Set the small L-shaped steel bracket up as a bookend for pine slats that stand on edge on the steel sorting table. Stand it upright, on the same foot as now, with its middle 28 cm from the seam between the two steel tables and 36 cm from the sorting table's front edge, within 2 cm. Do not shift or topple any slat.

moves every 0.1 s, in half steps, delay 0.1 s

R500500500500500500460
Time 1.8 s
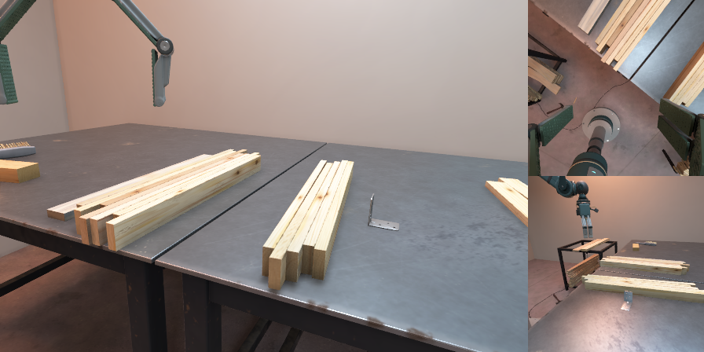C517 R443512361500600500597500522164e438352228

R515500506503502500460
R540500513506506500460
R566500523507508502460
R584502531511510501460
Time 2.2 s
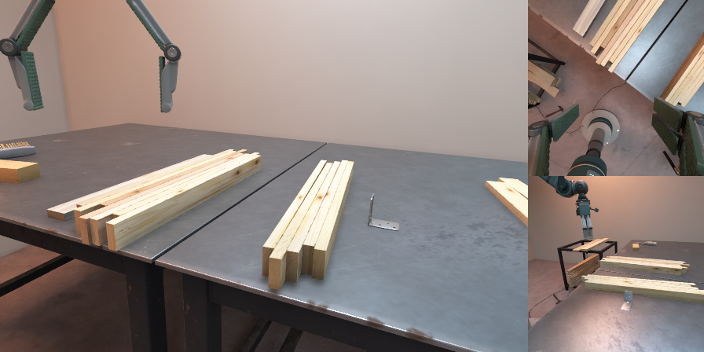C517 R449512363500600503598500519136e439352228

R593502536513512500460
R595502535514514498460
R596506536514514498460
R595506535513512497460
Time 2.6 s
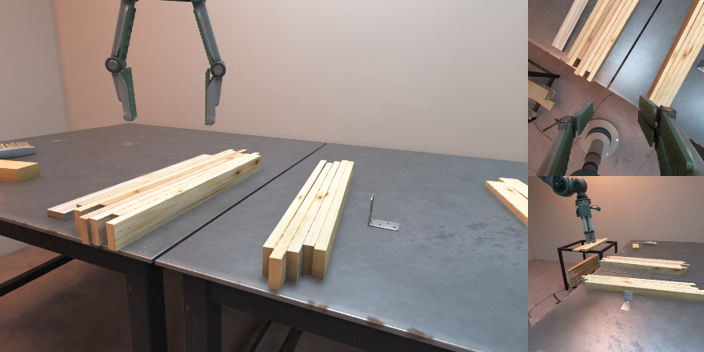C517 R470512371498599512599500510085e444353231

R596506536513512497463
R595506538515514496500
R595510538515514496500
R595512538515514496500
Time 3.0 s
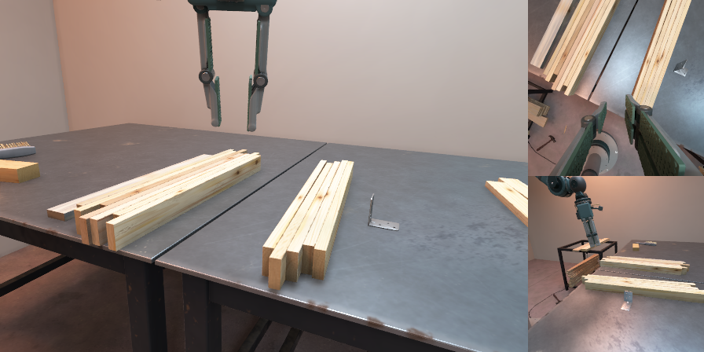C517 R493514380500598522600500499040e453356237

R596514539515514496500
R593516539515514496500
R592518540515514496500
R592520540515514496500
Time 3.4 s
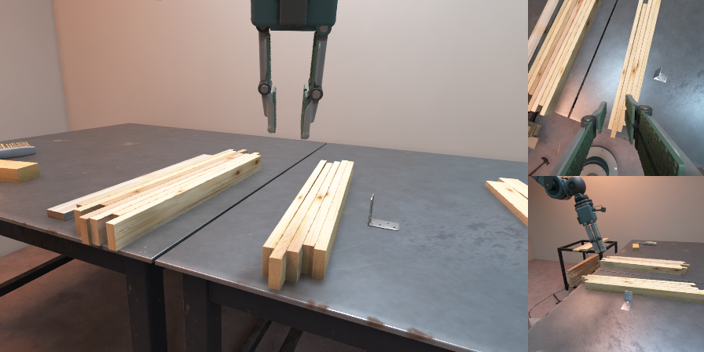C517 R514518389504595531599500489040e461360244

R590524542513514494500
R590528542512514495500
R586534543513514497500
R581540544515514496500
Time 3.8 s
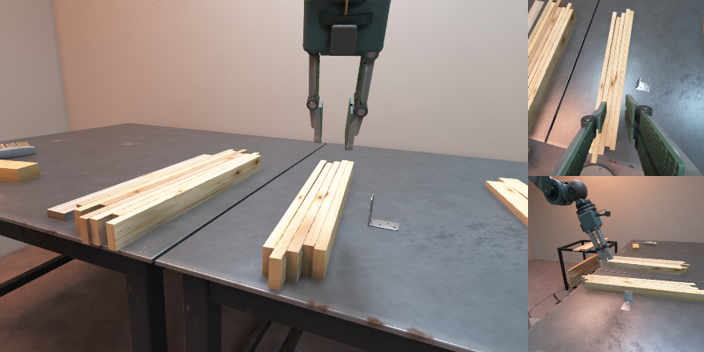C517 R532523397508592538598500480040e467364250

R576548543513514494500
R571558544513514494500
R557562543513512494500
R541558536510512494500
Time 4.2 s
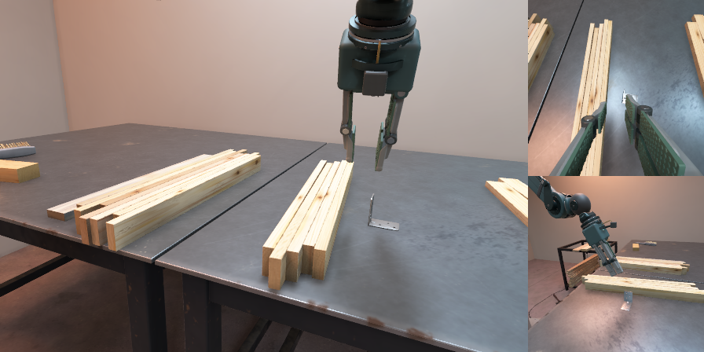C517 R550536407514587547595501470040e479375264

R523548525507510496500
R511536517506506498500
R505524509503504497500
R501514507
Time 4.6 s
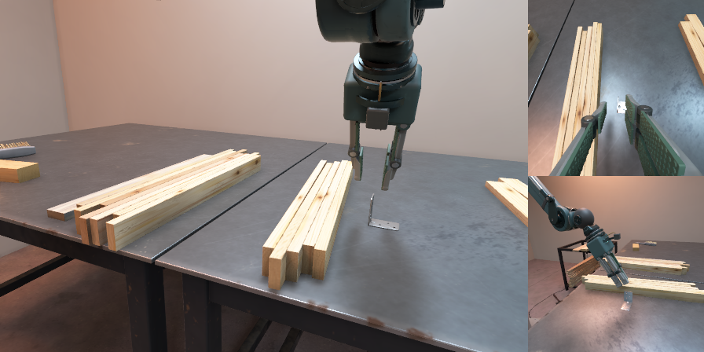C517 R554545411518585550593500465040e482381270

hold
hold
R500502500500500500484
R506518508
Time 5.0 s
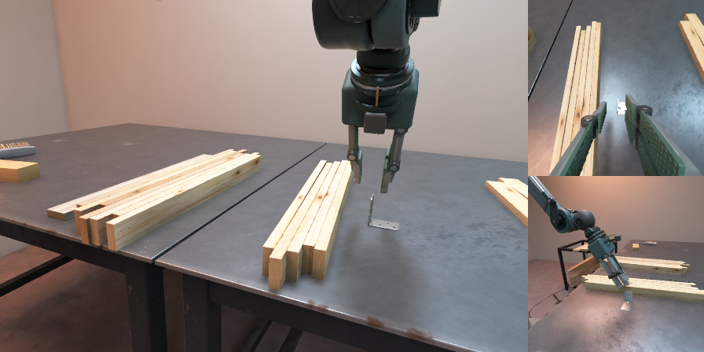C517 R554545412519585549593500464040e482381270

R512532514
R513542518
R510542515
R508536512
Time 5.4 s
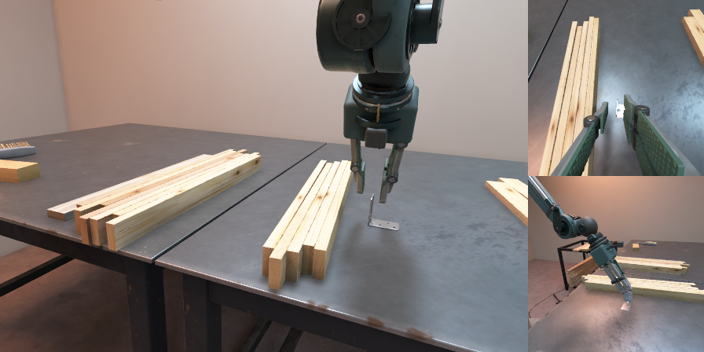C517 R556554415519585550593500464024e486387276

R504522507
R500510503
R500504500
hold
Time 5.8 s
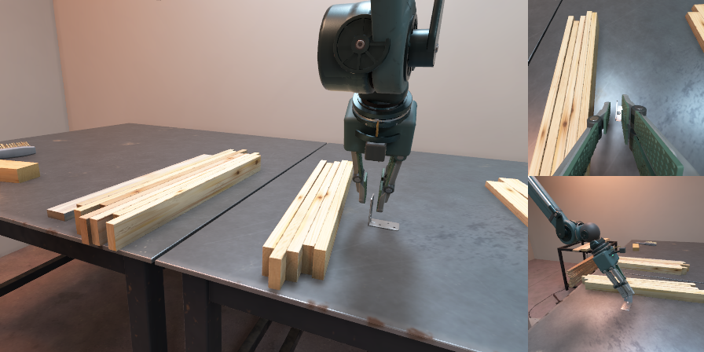C517 R556557416519585550593500464024e487390278

hold
R500500500500500500476
hold
hold
hold
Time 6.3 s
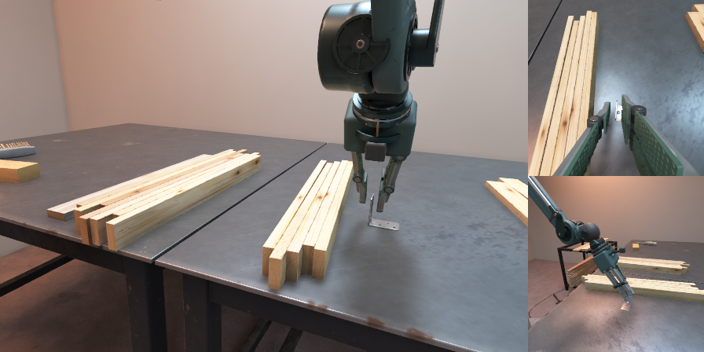C517 R557557416519585549593500464023e487390278

hold
hold
hold
hold
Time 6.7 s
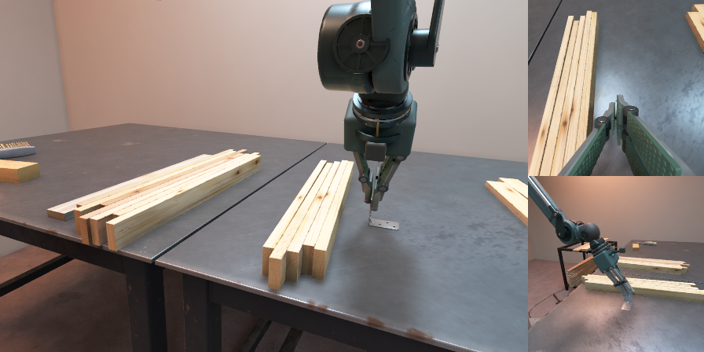C517 R557557416519585549593500464002e487390278

R498498501
R498486504
R496474511
R489468530500496500500
R482472550502494499500
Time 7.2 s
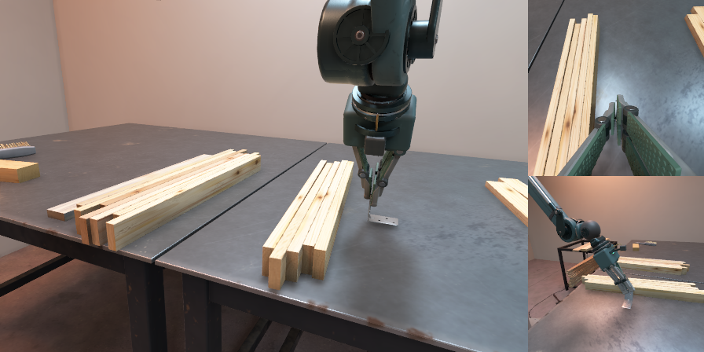C517 R556554417519585549593500464002e486388277

R476484552502496499500
R475496542502496499500
R485504523
R497506505
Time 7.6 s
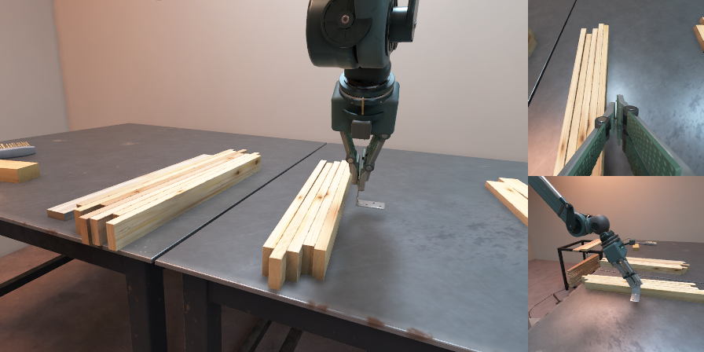C517 R551551428517585549595499468002e483390281

hold
hold
R500500500
hold
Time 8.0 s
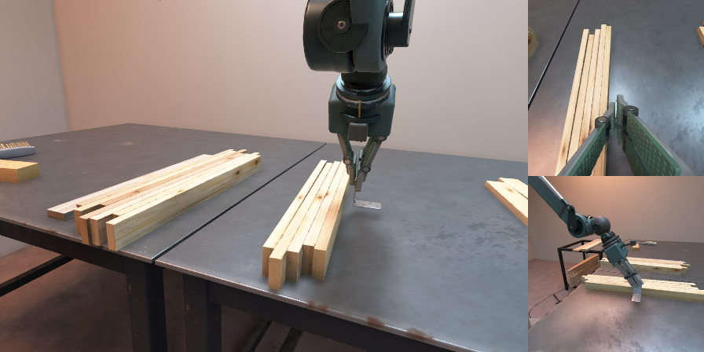C517 R551551428517585550595500468002e483391281

R500502500
R502508499
R504516499500498500500
R504522499
R502524499
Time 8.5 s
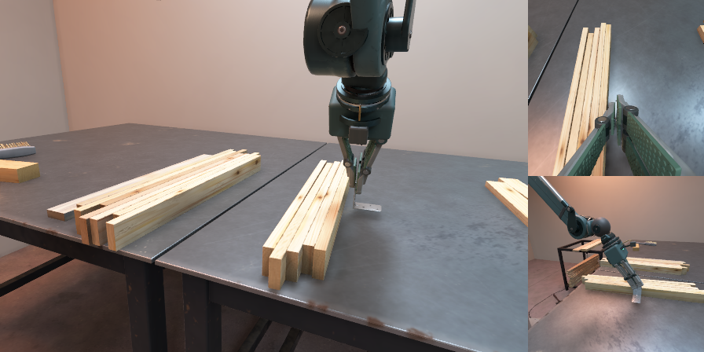C517 R551553428517585550595500469002e484392282

R499518498
R500508500
R500502500
hold
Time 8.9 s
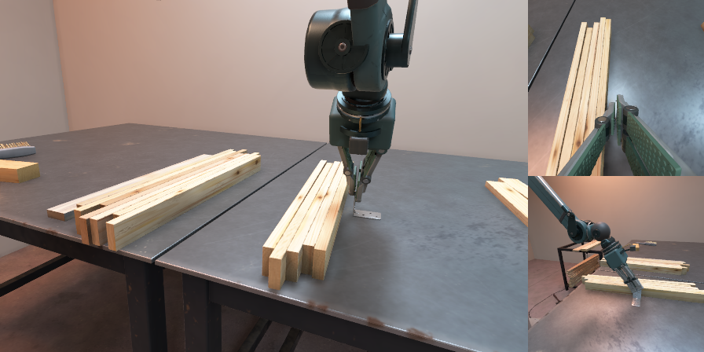C517 R551557428517585550595500469002e485394284

hold
R500500500500500500510
R500500500500500500503
hold
hold
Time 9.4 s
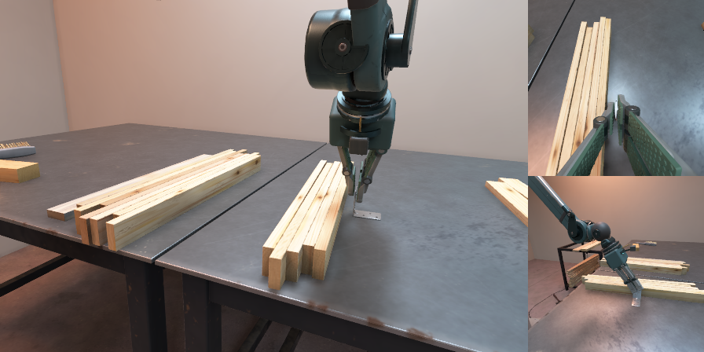C517 R551557428517585550595500469016e485394284

hold
hold
hold
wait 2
R500488500
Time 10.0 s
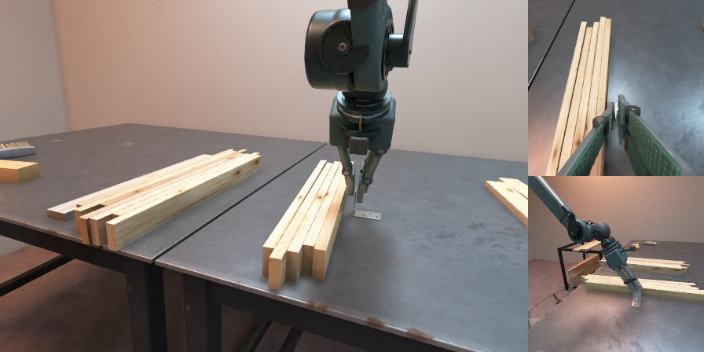C517 R551557428517585550595500469008e485394284

R500474500
R500464500
R500464500
R500478500
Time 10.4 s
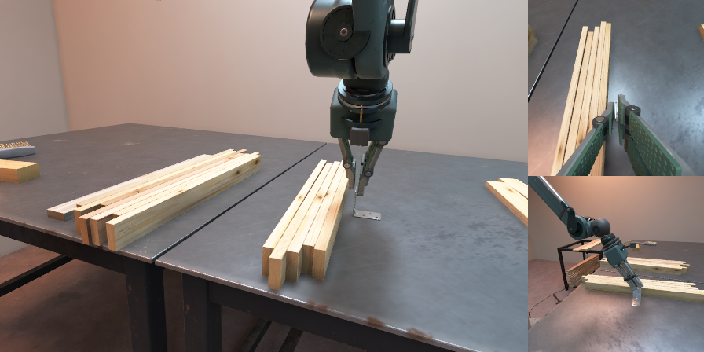C517 R551551428517585550595500469008e484390281

hold
hold
hold
R493460482500500500540
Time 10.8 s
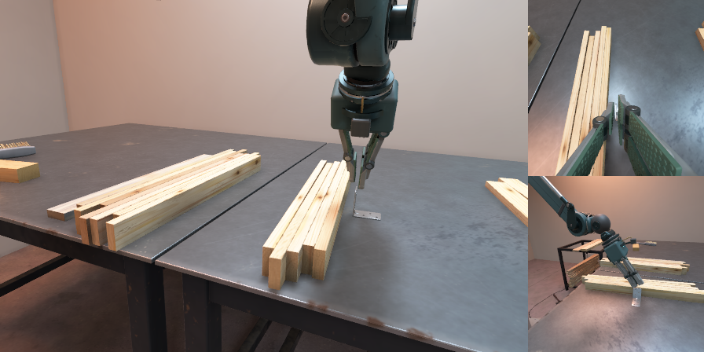C517 R551549428517585550595500469008e484390280

R489422465500500500540
R486414459500500500540
R492438472501500502540
R494464484503500500540
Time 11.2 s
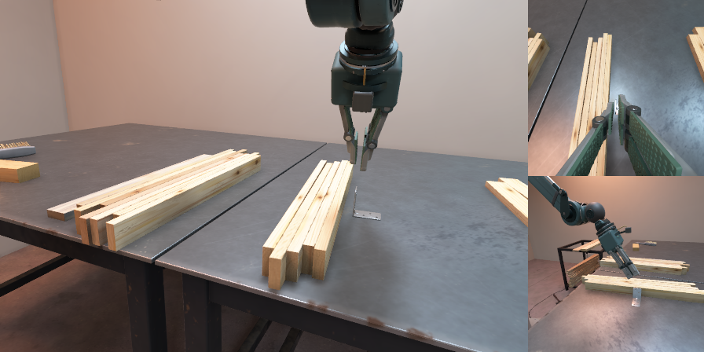C517 R549535422516585550595500469026e478379269

R499488496502500499534
R500502503
hold
hold
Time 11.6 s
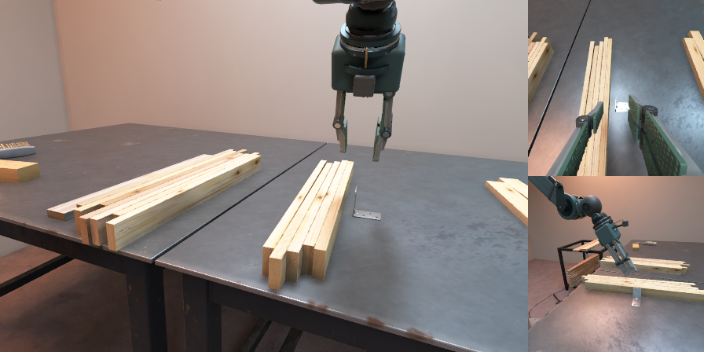C517 R549532420517585550595500469062e478378268

hold
hold
hold
hold
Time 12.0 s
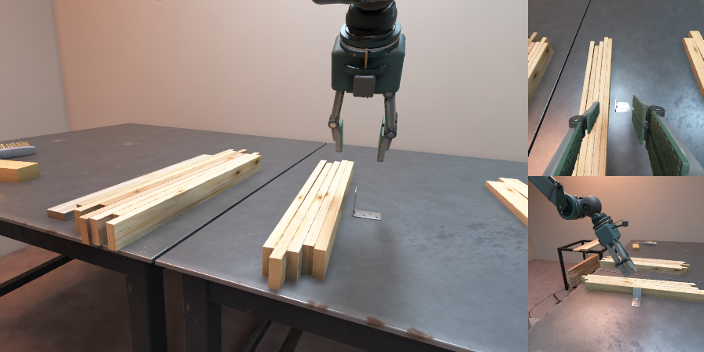C517 R549532420517585550595500469070e478378268

hold
hold
hold
hold
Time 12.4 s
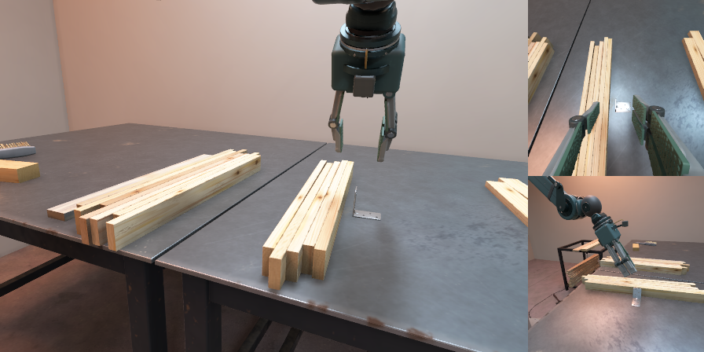C517 R549532420517585550595500469070e478378268

done
